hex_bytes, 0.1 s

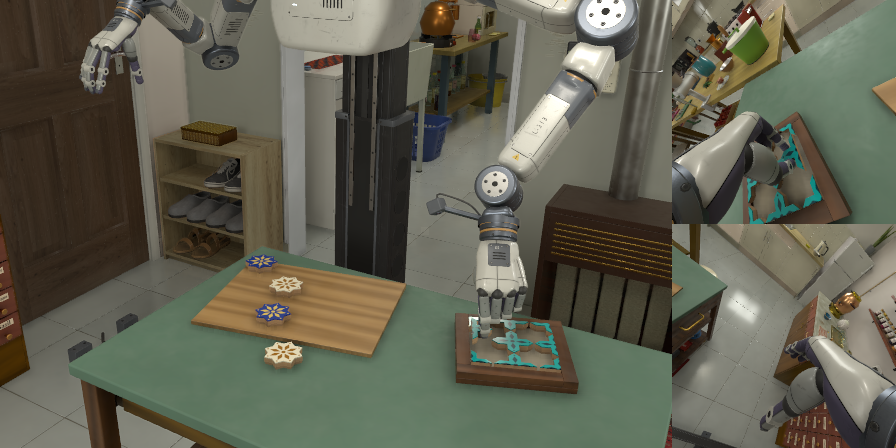R -468 303 1499, 0 100 0, -54 0 -84, 96, tips 15 -12 123, 21 106 124, 4 106 125, -13 107 122, -28 104 102. L 244 579 963, 0 100 0, 12 0 99, 5, tips 15 -33 124, 15 -61 125, 6 -45 63, -10 -43 56, -22 -42 51. Base. Camera 631, 0 39 92, 100 -1 0

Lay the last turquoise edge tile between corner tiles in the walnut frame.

8008008008008008000008008008008008008008008008008008008008008008007FE801835800800800FFF800800800800800800800800800800800800800800800800800800
